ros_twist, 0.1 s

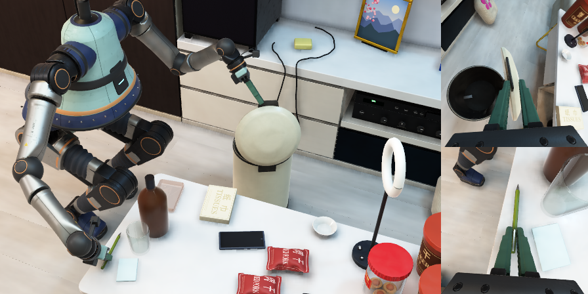R 343 -488 438, -8 49 -87, 99 14 0, 9. L 572 233 616, 65 -11 -76, 32 -86 40, 16. Camera 1120 -1350 1857, -31 69 -66, 92 40 -1

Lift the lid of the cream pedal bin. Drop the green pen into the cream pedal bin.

right_twist: {linear: {x: 0.000, y: 0.000, z: 0.000}, angular: {x: 0.00, y: 0.00, z: 0.00}}
right_gripper: {position: 0.000}
left_twist: {linear: {x: 0.079, y: -0.150, z: 0.022}, angular: {x: 0.20, y: 0.40, z: -0.25}}
left_gripper: {position: 0.016}
